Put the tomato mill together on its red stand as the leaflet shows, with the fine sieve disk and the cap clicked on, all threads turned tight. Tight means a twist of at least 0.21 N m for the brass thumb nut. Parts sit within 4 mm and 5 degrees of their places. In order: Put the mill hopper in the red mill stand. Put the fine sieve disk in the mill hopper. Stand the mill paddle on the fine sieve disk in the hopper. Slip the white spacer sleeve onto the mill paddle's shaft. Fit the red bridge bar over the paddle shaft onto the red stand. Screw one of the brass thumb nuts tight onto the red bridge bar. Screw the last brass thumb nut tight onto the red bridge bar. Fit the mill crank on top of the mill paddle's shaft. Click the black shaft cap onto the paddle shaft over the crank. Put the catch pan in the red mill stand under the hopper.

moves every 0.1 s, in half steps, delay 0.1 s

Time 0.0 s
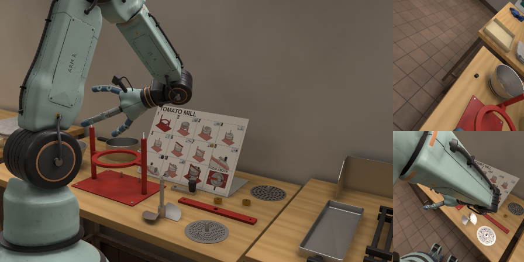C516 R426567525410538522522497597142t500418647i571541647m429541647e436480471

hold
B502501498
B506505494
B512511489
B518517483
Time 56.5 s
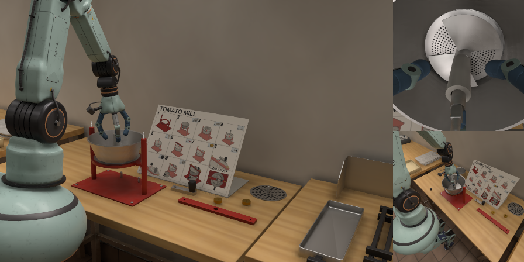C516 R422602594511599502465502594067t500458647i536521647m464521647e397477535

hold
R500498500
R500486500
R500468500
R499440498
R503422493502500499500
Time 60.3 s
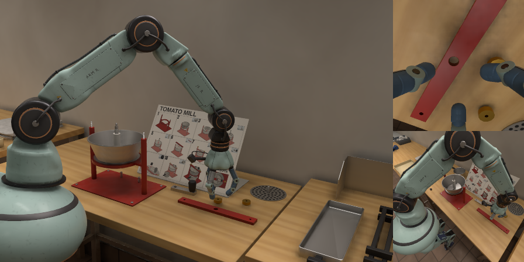C516 R514639552500600500552500585051t500465645i528517645m472516645e456511540

R500548500
R498532501
R500520500
hold
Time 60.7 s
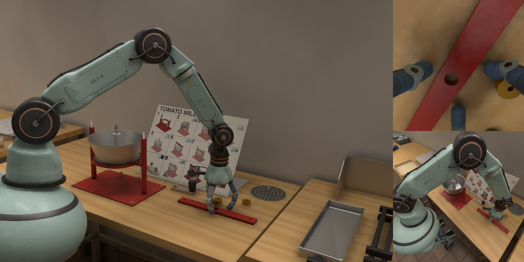C516 R514650552500600500552500585062t500461647i534520647m466519647e460518542

hold
Rt500505500i496498500m504497500
hold
Rm504497500
R500504500t500505500i496497500m505498500
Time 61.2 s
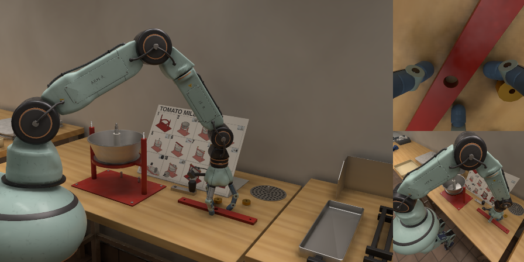C516 R514650552500600500552500585058t500463647i532519646m468518647e461519542

Rt500505500i496497500m505498500
Rt500505500m505498500
Rt500506500i496498500m504497500
Rt500506500i496498500m504497500
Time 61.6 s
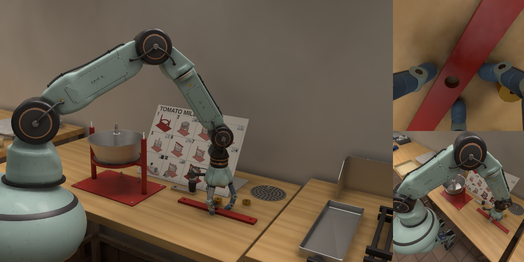C516 R514650552500600500552500585049t500466647i528516646m473516647e461519542

Rt500506500i496498500m504497500
Rt500506499i496498500m505497500
Rt500502499i496497500m505497500
Ri500499500m505497499
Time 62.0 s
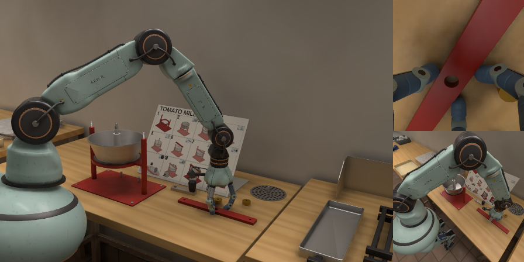C516 R514650552500600500552500585042t500468647i524514647m477514647e461519542

Ri501500500m506497499
Rt500502500
Rt500501500m505497500
Rt500506498i493496497m506495497
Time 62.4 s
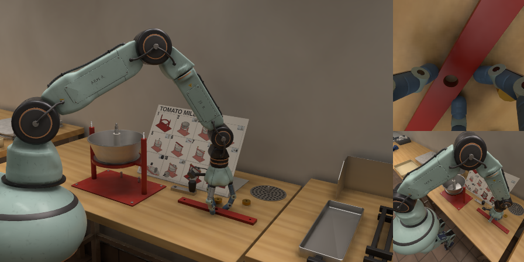C516 R514650552500600500552500585040t500467647i523514647m480513647e461519542

R500506500500500500500t500517494i481489491m518488490
Rt500527489i471483483m528482481
R500496500t500529487i475483483m526481480
R500480500t500530487i482484486m520483484
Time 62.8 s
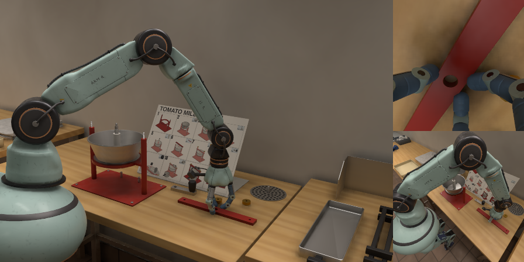C516 R514651552500600500552500585024t500468646i510511642m491510642e461519542

R500462500i487484489m517482485
R498448501i488484489
R500448500i487483488m515481485
R499460498
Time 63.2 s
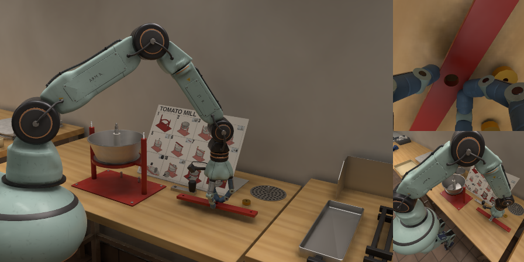C516 R514644552500600500552500585021t500470646i506511641m495511642e458514541

R500476500
R500490500t500528487i488482488m514479485
hold
hold
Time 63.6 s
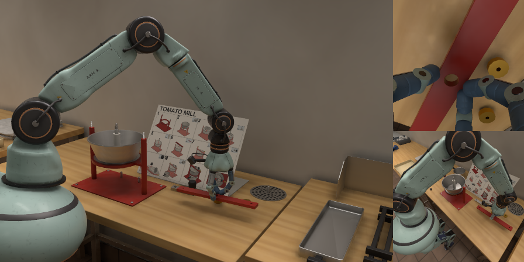C516 R514638552500600500552500585021t500470646i506511641m495511642e455511540

R491478505
R480454510i489481488
R469428514
R462414518
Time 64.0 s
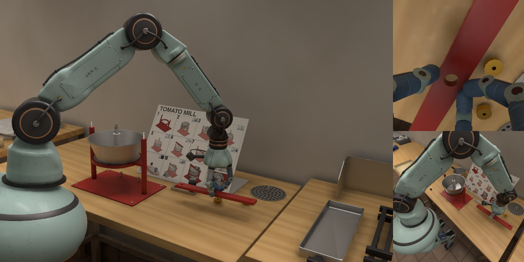C516 R512634553501600500552500585021t500469646i506511641m495511642e452507540

R458404520i489481489m513478486
R457402518501500502500
R457402518
R456402519501502502500
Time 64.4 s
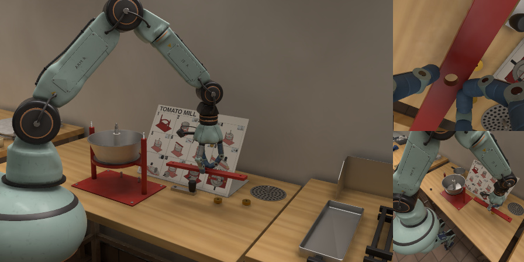C516 R504614557501600501552499585020t500469646i506511641m495511642e439494539

R457402521i490481489m512478485
R455404522
R448408526
R439418530i491480489
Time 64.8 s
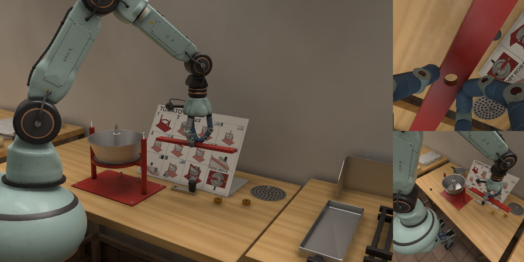C516 R494593562501600501553499585020t500469646i506510642m495511643e423484536

R427432534501502502500
R417446540i492480489m511478486
R410466544
R407482547503500501500
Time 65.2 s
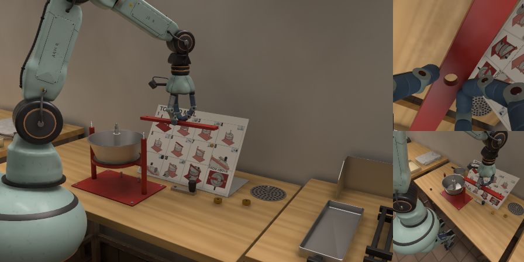C516 R479578569501600501554498584020t500469646i506510642m495511643e408478532

R405494548
R402502547502502503500m510477486
R404508546502502503500
R403510549i493480490
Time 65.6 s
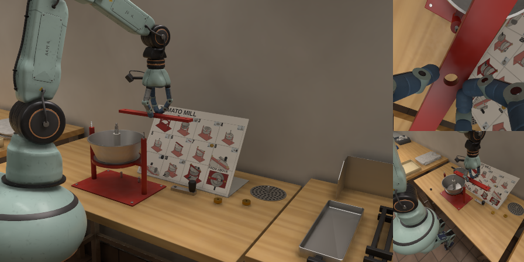C516 R458576579501600502554498584020t500469646i506510641m495510642e397475527

R403512549503502501500
R405516548
R408518545t500529486i494480490m509477486
R418520542502500503500
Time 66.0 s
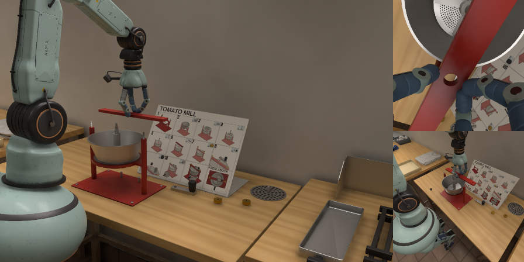C516 R438579590501600503555497583020t500469646i506510642m495510642e393474524

R443522529
R468524517i495480491m508477487
R488516507
R497506502
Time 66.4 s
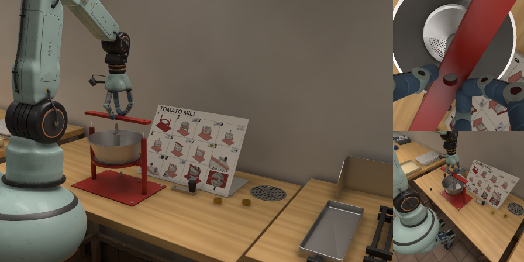C516 R425583596500600504555497583020t500469646i506510641m495510642e394475525

hold
Ri496480491m507476487
hold
hold
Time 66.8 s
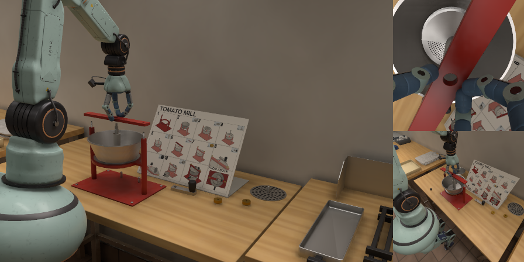C516 R424584596500600504555497583020t500468646i506509641m495510642e394475526

hold
R501510502504502500500
R502520503506504499500i497480492m506476488
R503522501504502500500
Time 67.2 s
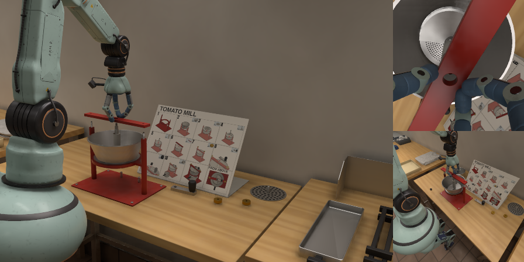C516 R425586596500600506556495583020t500468646i506509641m495509642e394475526

R502518499
R500516500
R500512500t500531486i498479492m506477488
R500512500
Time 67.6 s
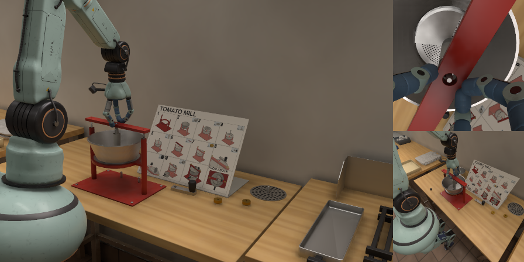C516 R425590597500600508557494582020t500468646i506509641m494509642e395475528

R500514500
R500518500
R500520500
R500516500
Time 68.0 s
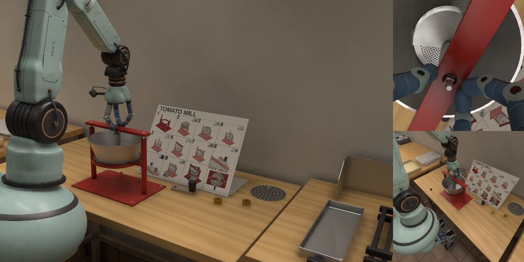C516 R425594597500600507557494582020t500468646i507509641m495509642e396476530

R500512500
hold
hold
hold
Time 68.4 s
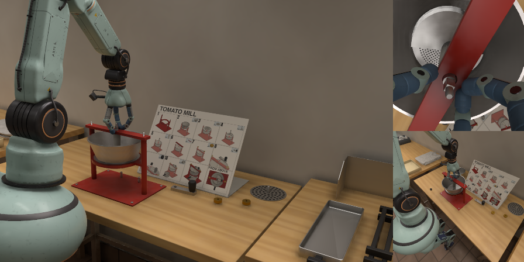C516 R425596597500600507557494582020t500468646i507509641m495509642e397476532

R500500500t500516494i498490496m504488495
Rt500500499i499500500m500500501
Rt500498500i502501500m498501500
Rt500496500i504502500m496502500
Rt500490500i516508502m483508501
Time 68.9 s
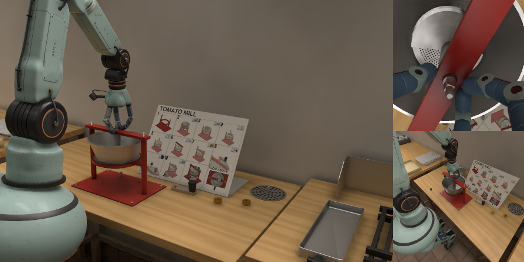C516 R425596596500600508557494582023t500465646i508510642m494510643e397476532

Rt500486500i521510504m472512503
Rt500493500i520508504m477509503
Rt500501500i514505502m486504502
Rt500506500i508502501
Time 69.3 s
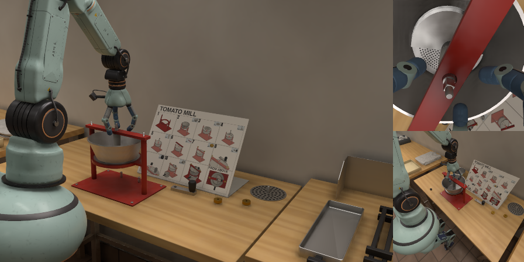C516 R425596597500600507557494582061t500454646i528519646m469520645e397476532

Rm498500501
hold
hold
Rm499500500
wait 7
R500494500
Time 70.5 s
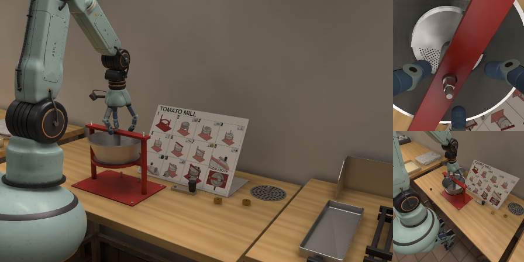C516 R425596597500600507557494582064t500460646i534520646m465520646e397476532

R500486500
R499470498
R499448498
R516440492502498496500
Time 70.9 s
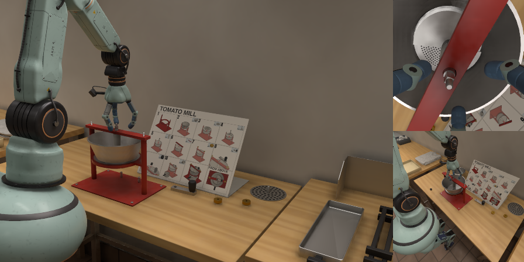C516 R425591596500600507557494582064t500460646i534520646m465520646e396475530

R548448483507494489500
R575466474510490485500
R589484470510486482500
R597496468509486480500
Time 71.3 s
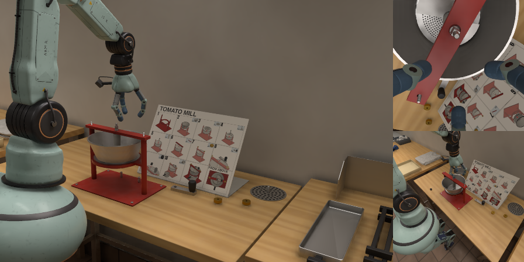C516 R437581593507599514551484585064t500460646i534520646m465520646e392474522

R599500467507486480500
R599500467503486482500
R601498465500486484500
R601500465496488486500
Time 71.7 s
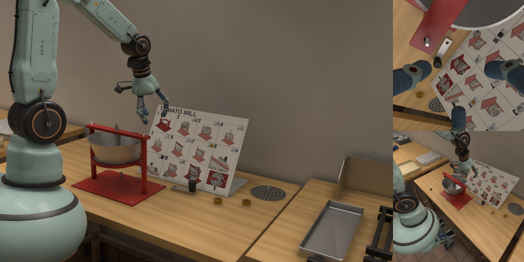C516 R458581585518596520539475589064t500460646i534520646m465520646e392474522

R600506468495488487500
R600516468492486491500
R596530470491488493500
R590548474490488499500
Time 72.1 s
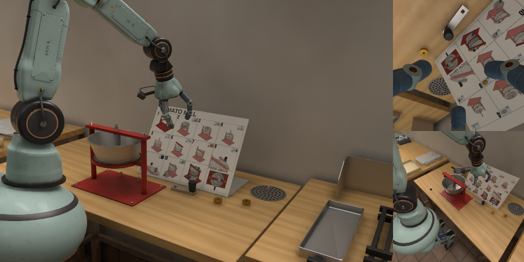C516 R479583578523596518528476593064t500460646i534520646m465520646e400476528

R580564478489490502500
R569576480489490504500
R559584481491492508500
R552592485492494510500
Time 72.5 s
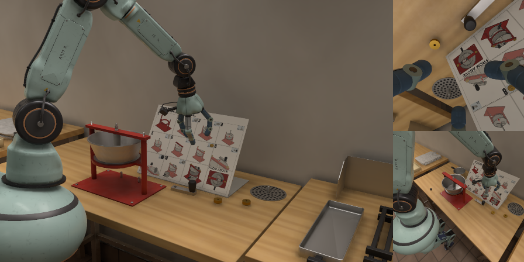C516 R496597573518598512521484596064t500460646i534520646m465520646e417482536

R548594487490494511500
R547594486490492511500
R547594486491492512500
R546590487493494511500
